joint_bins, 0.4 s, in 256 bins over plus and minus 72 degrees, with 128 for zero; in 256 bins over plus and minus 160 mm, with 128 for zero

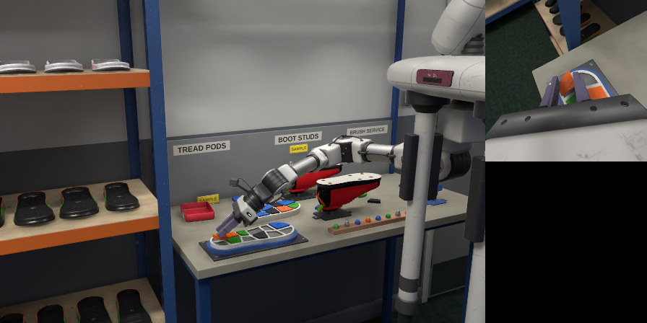R joints -23 87 -98 105 -134 50 58, 365 642 70, 3 75 -66, 100 -4 0, 27. Torso joints 625. Base. Camera -907 768 597, 96 -15 -23, -16 -99 -2

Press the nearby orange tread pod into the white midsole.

128 127 127 128 126 128 128 38 128 128 128 128
